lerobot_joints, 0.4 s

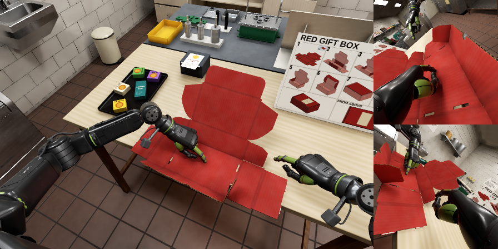R joints 45 62 -44 87 111 -51 -51, 536 -290 926, 20 27 -94, 56 76 34, 0, tips 32 78 95, 28 109 121, 5 40 64, -10 38 59, -22 37 54. L joints 57 29 -60 79 90 -63 -48, 519 48 853, 2 -12 -99, -13 99 -12, 0, tips 32 -78 94, 29 -110 121, 6 -40 64, -10 -37 59, -22 -38 55. Torso joints 405. Base. Camera 143 -158 1549, 56 31 -77, 42 -91 -5
{"right_j1.pos": 45.5, "right_j2.pos": 62.2, "right_j3.pos": -43.9, "right_j4.pos": 87.4, "right_j5.pos": 110.8, "right_j6.pos": -51.0, "right_j7.pos": -50.5, "right_grip.pos": 0, "right_thumb_x.pos": 32.3, "right_thumb_y.pos": 78.2, "right_thumb_z.pos": 94.8, "right_index_x.pos": 28.4, "right_index_y.pos": 109.4, "right_index_z.pos": 121.3, "right_middle_x.pos": 5.2, "right_middle_y.pos": 40.4, "right_middle_z.pos": 64.4, "right_ring_x.pos": -9.9, "right_ring_y.pos": 37.8, "right_ring_z.pos": 58.5, "right_little_x.pos": -22.2, "right_little_y.pos": 37.1, "right_little_z.pos": 53.9, "left_j1.pos": 56.6, "left_j2.pos": 28.8, "left_j3.pos": -59.6, "left_j4.pos": 79.4, "left_j5.pos": 89.8, "left_j6.pos": -63.5, "left_j7.pos": -47.6, "left_grip.pos": 0, "left_thumb_x.pos": 32.2, "left_thumb_y.pos": -78.3, "left_thumb_z.pos": 94.2, "left_index_x.pos": 28.5, "left_index_y.pos": -109.6, "left_index_z.pos": 121.2, "left_middle_x.pos": 5.7, "left_middle_y.pos": -40.1, "left_middle_z.pos": 64.2, "left_ring_x.pos": -10.0, "left_ring_y.pos": -37.4, "left_ring_z.pos": 58.9, "left_little_x.pos": -22.3, "left_little_y.pos": -37.7, "left_little_z.pos": 54.9, "t1.pos": 405.2, "forward.pos": 0.0, "left.pos": 0.0, "turn_left.pos": 0.0}

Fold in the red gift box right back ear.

{"right_j1.pos": 46.5, "right_j2.pos": 48.4, "right_j3.pos": -43.2, "right_j4.pos": 64.7, "right_j5.pos": 114.6, "right_j6.pos": -50.4, "right_j7.pos": -67.0, "right_grip.pos": 0, "right_thumb_x.pos": 32.3, "right_thumb_y.pos": 78.2, "right_thumb_z.pos": 94.8, "right_index_x.pos": 28.7, "right_index_y.pos": 109.5, "right_index_z.pos": 121.3, "right_middle_x.pos": 5.2, "right_middle_y.pos": 40.4, "right_middle_z.pos": 64.3, "right_ring_x.pos": -10.0, "right_ring_y.pos": 37.1, "right_ring_z.pos": 58.9, "right_little_x.pos": -22.0, "right_little_y.pos": 37.0, "right_little_z.pos": 53.9, "left_j1.pos": 56.8, "left_j2.pos": 28.7, "left_j3.pos": -61.3, "left_j4.pos": 79.1, "left_j5.pos": 87.4, "left_j6.pos": -64.1, "left_j7.pos": -46.6, "left_grip.pos": 0, "left_thumb_x.pos": 32.5, "left_thumb_y.pos": -78.1, "left_thumb_z.pos": 94.1, "left_index_x.pos": 26.5, "left_index_y.pos": -84.1, "left_index_z.pos": 126.5, "left_middle_x.pos": 5.6, "left_middle_y.pos": -40.9, "left_middle_z.pos": 64.6, "left_ring_x.pos": -10.1, "left_ring_y.pos": -37.5, "left_ring_z.pos": 58.8, "left_little_x.pos": -22.1, "left_little_y.pos": -37.7, "left_little_z.pos": 54.8, "t1.pos": 404.9, "forward.pos": 0.0, "left.pos": 0.1, "turn_left.pos": 0.0}
